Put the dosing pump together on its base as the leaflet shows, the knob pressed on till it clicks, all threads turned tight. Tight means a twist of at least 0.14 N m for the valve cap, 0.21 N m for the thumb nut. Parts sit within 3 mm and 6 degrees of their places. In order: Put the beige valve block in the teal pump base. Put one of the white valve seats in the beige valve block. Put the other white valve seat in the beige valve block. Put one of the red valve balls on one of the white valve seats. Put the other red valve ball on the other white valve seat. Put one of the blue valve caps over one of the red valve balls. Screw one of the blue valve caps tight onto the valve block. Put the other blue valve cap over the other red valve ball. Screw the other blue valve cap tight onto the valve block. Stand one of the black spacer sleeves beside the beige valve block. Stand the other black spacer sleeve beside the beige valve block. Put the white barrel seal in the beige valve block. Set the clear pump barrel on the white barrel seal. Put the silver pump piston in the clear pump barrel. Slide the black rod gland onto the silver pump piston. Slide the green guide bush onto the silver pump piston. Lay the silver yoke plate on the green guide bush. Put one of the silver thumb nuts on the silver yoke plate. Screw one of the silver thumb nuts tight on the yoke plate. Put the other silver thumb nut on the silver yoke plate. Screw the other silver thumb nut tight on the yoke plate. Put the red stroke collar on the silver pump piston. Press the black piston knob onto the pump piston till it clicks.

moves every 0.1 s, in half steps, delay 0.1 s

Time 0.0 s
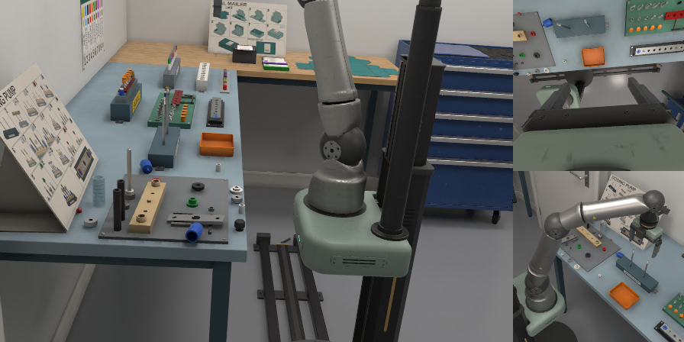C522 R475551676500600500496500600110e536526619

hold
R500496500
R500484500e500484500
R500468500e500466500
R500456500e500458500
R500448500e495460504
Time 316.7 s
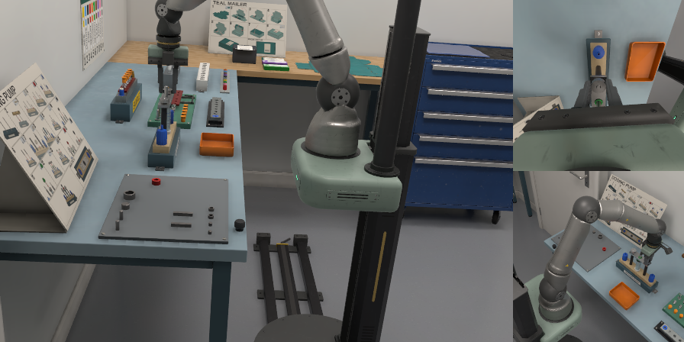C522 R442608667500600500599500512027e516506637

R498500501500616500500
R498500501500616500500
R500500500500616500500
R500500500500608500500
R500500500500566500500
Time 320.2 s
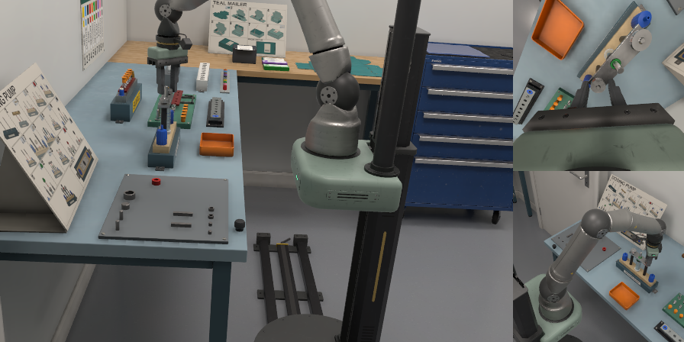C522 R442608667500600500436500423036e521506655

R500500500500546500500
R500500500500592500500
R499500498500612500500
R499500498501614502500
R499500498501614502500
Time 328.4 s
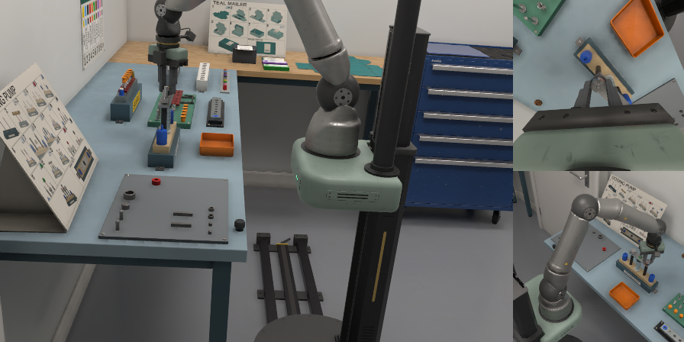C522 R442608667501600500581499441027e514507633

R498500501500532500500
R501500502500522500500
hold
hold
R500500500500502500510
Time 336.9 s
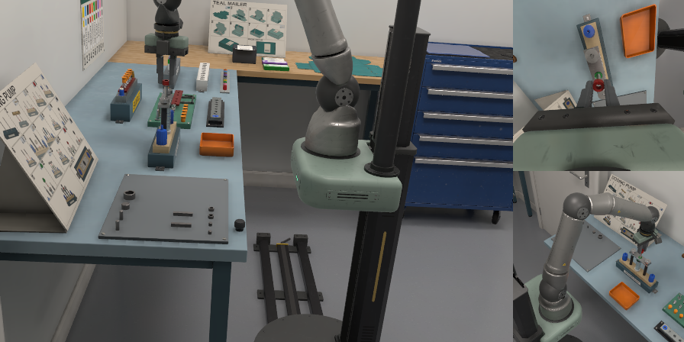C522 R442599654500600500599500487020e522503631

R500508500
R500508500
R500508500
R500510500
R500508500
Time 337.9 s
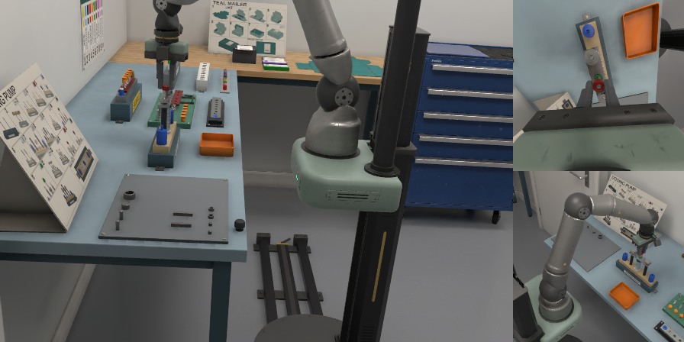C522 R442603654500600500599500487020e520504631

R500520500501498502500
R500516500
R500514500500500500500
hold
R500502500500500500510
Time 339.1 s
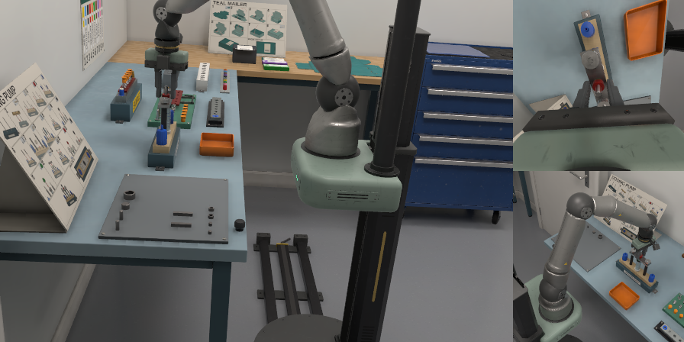C522 R442608654500600500599500487030e518505631

R503440497
R506424492500496500500
R513428475500490500500
R520444456500482500500
R532474434500474500500
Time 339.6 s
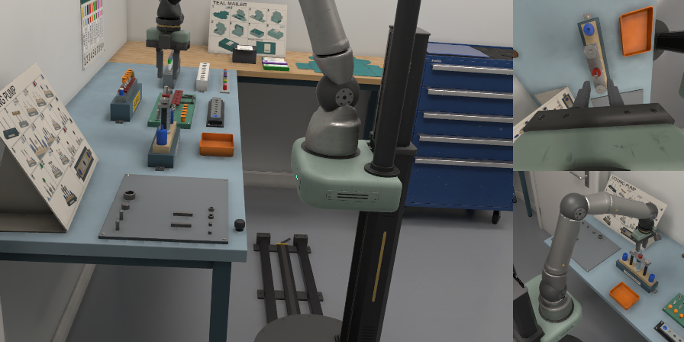C522 R444592652499600500600501491030e526501631

R542504418499468498503
R546524409499464498500
R547532406500462500500
R548536404500462500500
R548536404500462500500
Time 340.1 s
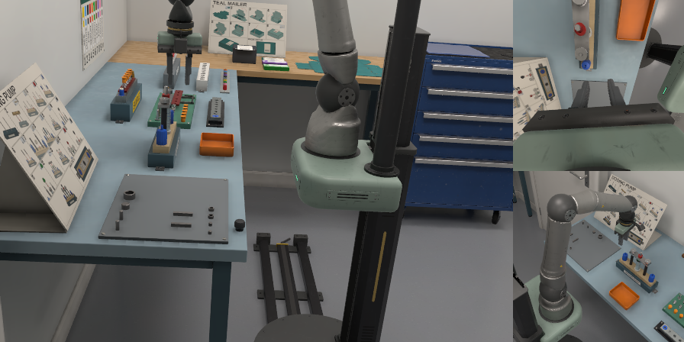C522 R455593629500600500598500522033e538498630

R548536404500464500500
R550536403500462500500
R548536404499462498500
R546536405498462499503
R548536404498462501500
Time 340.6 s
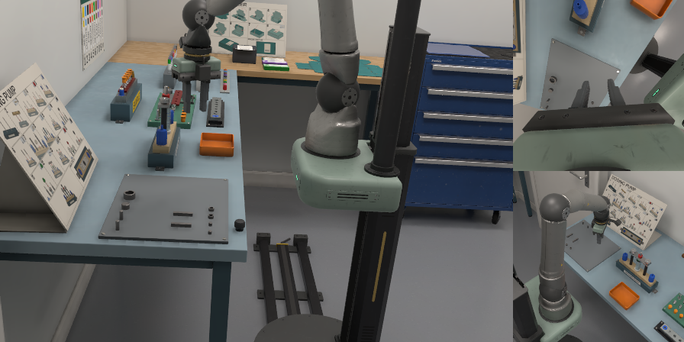C522 R468603602500600501583500555033e542498627

R548536404500462500500
R548536404500462500500
R548536404500462500500
R549536406500464500500
R548536404499464498500
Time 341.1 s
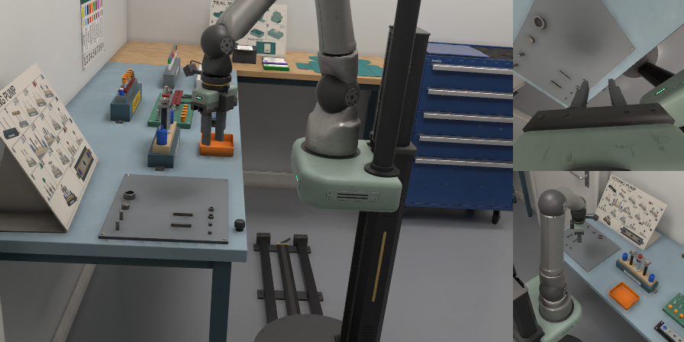C522 R482614575499600501557500582036e539499618

R548536404498462499500
R547536406498462501503
R544540411500466500500
R540548423500470500500
R527560444498478501500
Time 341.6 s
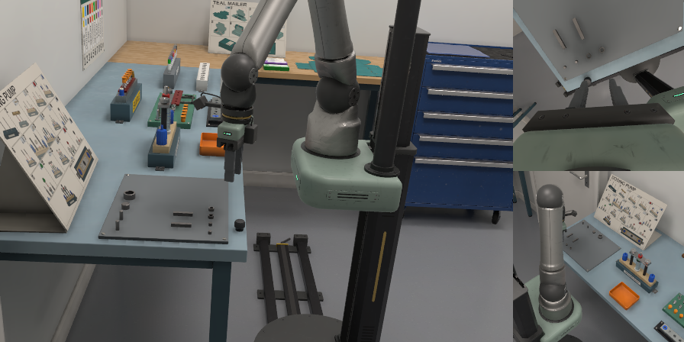C522 R494623552500600500528500596039e533505604

R517566466498486499500
R508556485
R503536495500498500500
R500518500
R498508501
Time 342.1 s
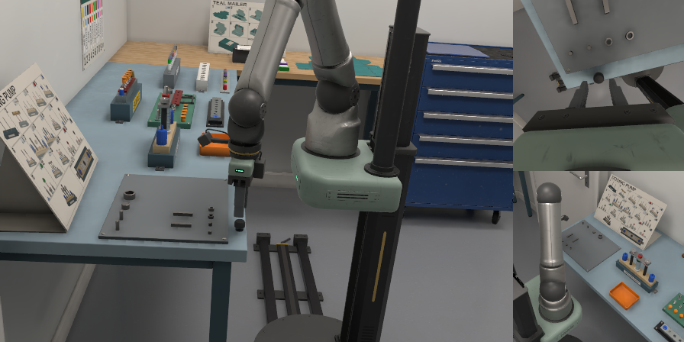C522 R499638540500600500514500599039e527512593

hold
hold
hold
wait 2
R502510499
R502522499
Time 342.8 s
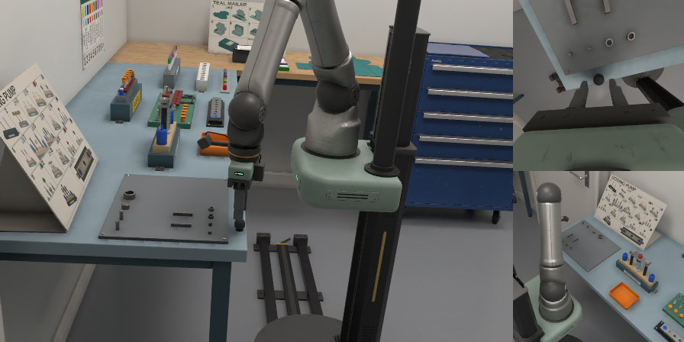C522 R499640540500600500513500599039e526512592

R500528500
R500530500
R500524500
R500516500
R500508500
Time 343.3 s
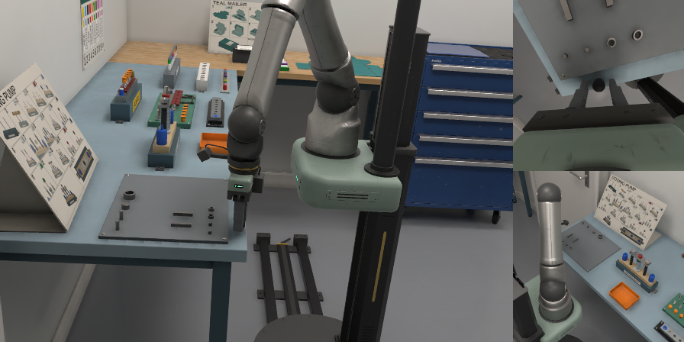C522 R499647540500600500513500599039e524515588

hold
hold
R500500500500500500460
hold
hold
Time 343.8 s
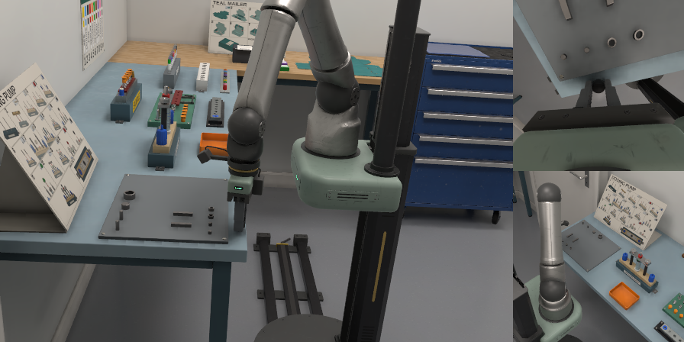C522 R499648540500600500513500599023e523516588

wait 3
R500484500
R499466502
R495444510
R488428522
R477426547
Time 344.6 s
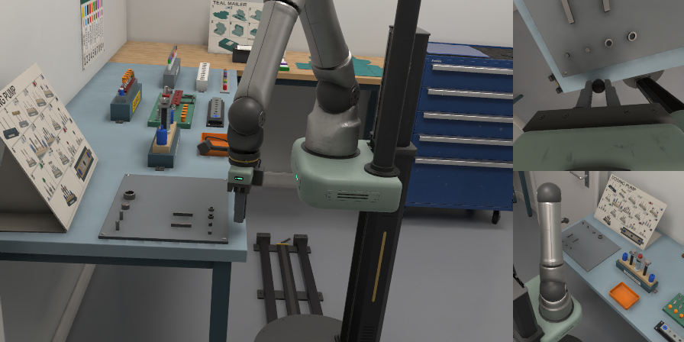C522 R499641541500600500513500599022e526512592

R465434571
R457444586
R454450591
R452454592
R452456592
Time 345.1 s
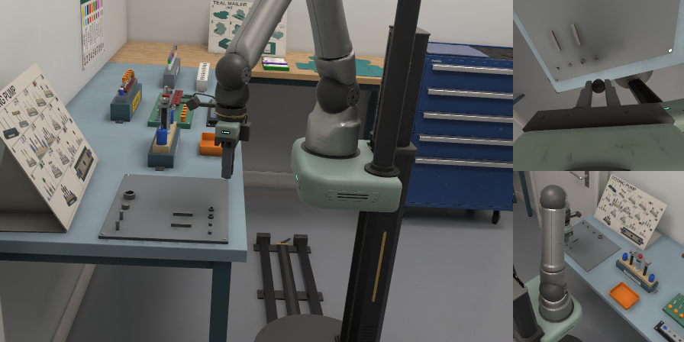C522 R489623560500600500513500599022e532503611

R452454592
R452454592
R453454594
R453456594
R452454592
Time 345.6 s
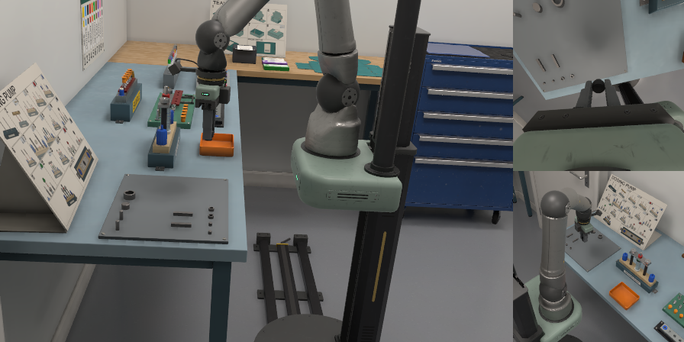C522 R478612584500600500513500599022e539498624

R452454592
R452454592
R452454592
R452454592
R452454592
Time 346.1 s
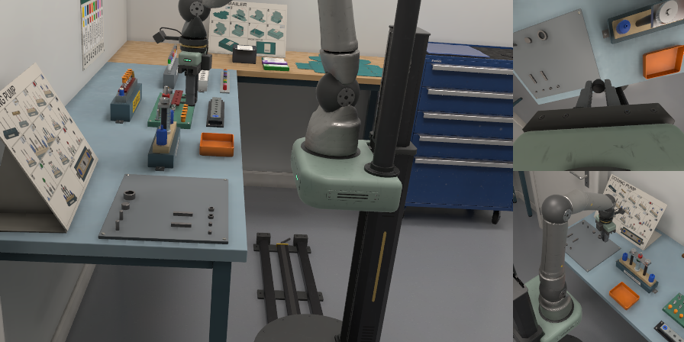C522 R463597612500600500513500599022e542497630

R452454592
R452456592
R452458592
R454464589
R461486579
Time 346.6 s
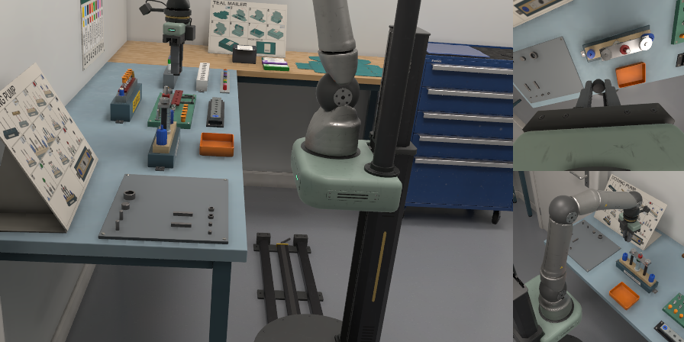C522 R450585638500600500513500599022e536498633

R467514564
R476542545
R487560527
R495554512
R497536503
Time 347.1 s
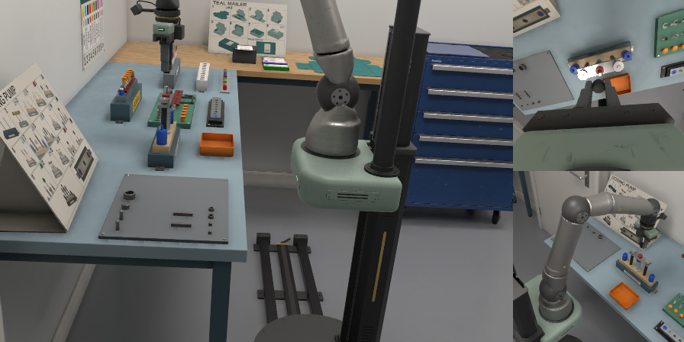C522 R443591654501600500513500599022e526502636

R499520498
R499508498
hold
R500500500
hold
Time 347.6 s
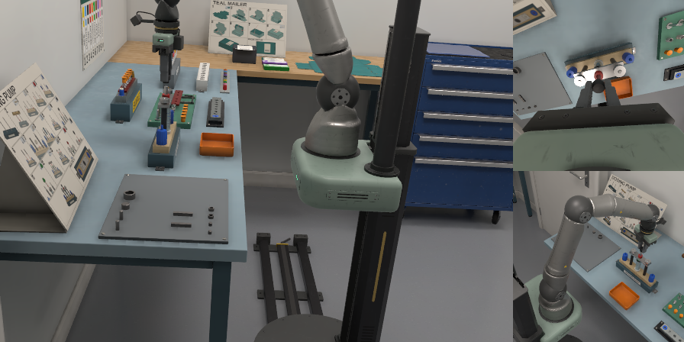C522 R442596654500600500513500599022e524502636

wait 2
R502502499
R502506501
R502510501
R500510500498500501500
R500508500
R500508500
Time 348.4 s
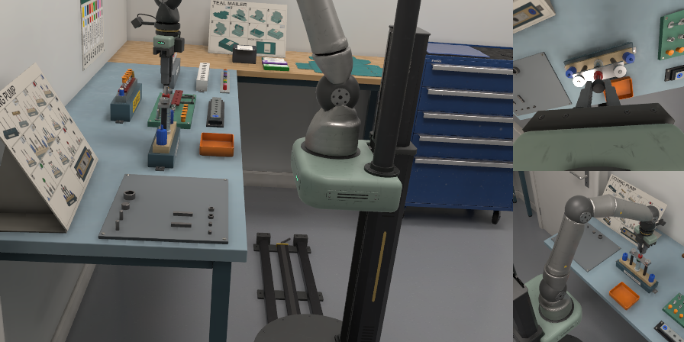C522 R443598654500600500513500599022e524503636

R500508500
R500508500
R500510500
R500510500
R500508500
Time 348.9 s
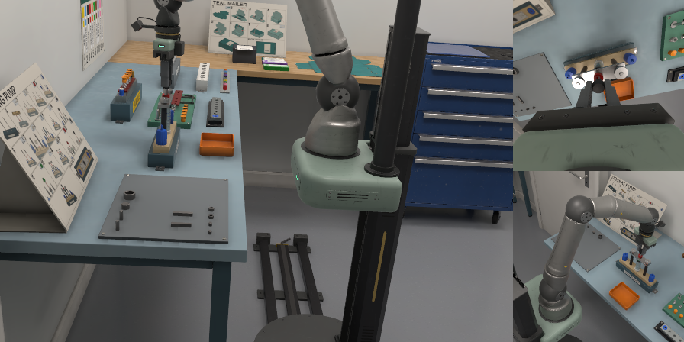C522 R443600654500600499513501599022e523503636

hold
R500500500
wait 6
R501504502
R501510502
R501514502
R501518502
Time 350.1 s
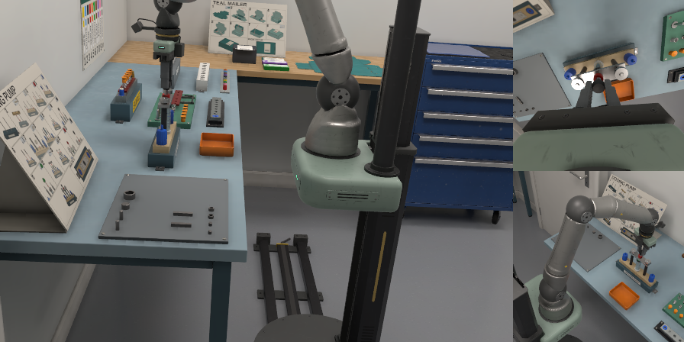C522 R443601654500600499513501599022e522503637

R501522502
R500524500
R498502501
R500500500
hold
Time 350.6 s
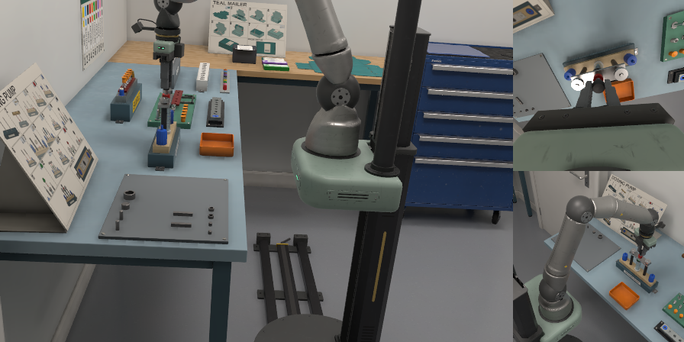C522 R442601655500600499513501599022e522503637

hold
hold
hold
R502500499500500500513
hold
hold
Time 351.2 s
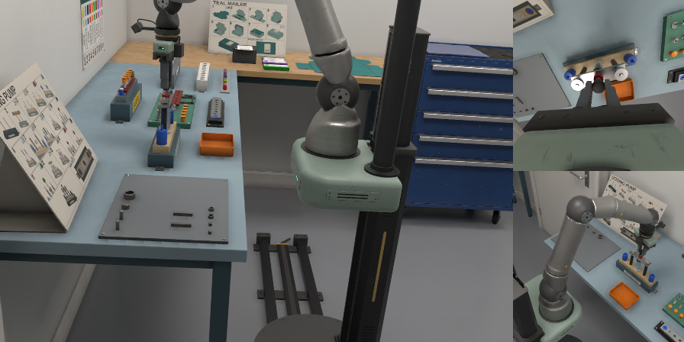C522 R442601655500600499513501599031e522503637

hold
hold
hold
R501488502
R501472502500500500506
R500450500
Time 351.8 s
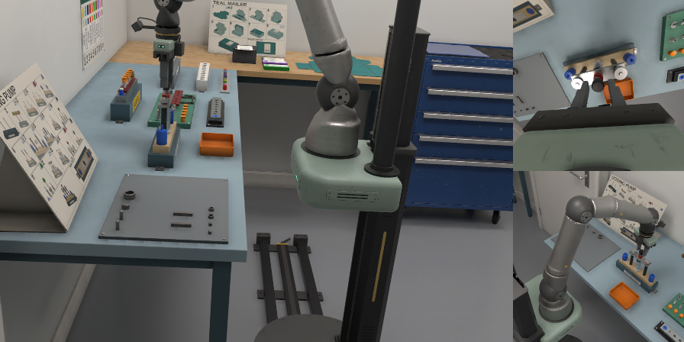C522 R443599655500600499513501599035e523503637

R500434500500500500516
R500422500
R500420500500500500516
R500422500
R500428500499500498506
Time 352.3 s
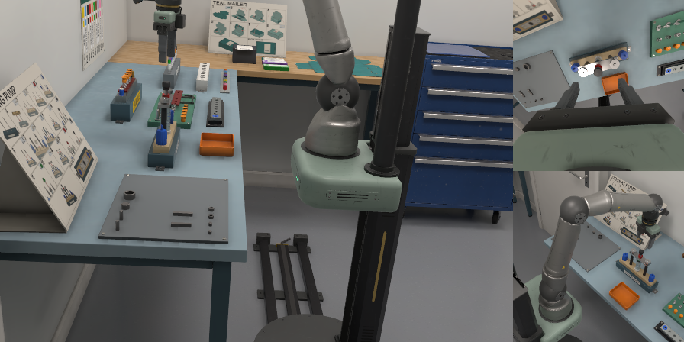C522 R443579655499600499513501599073e529501636

R500448500
R500470500
R500484500
R500492500
hold
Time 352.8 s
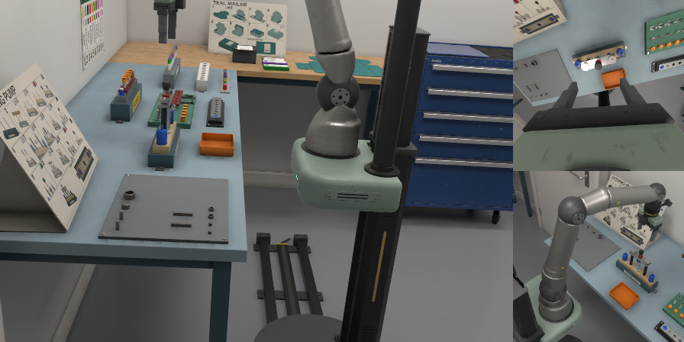C522 R443569655500600499513501599079e531500636

hold
hold
hold
hold
hold
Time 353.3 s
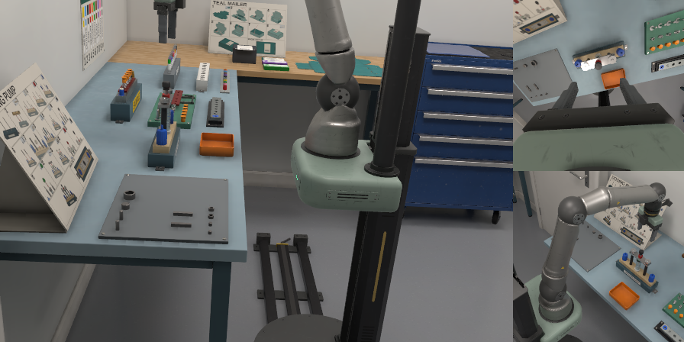C522 R443569655500600499513501599079e531500636

hold
hold
hold
hold
hold
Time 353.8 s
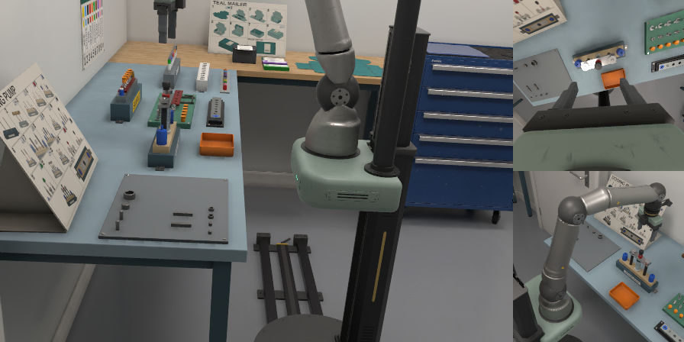C522 R443569655500600499513501599079e531500636

done
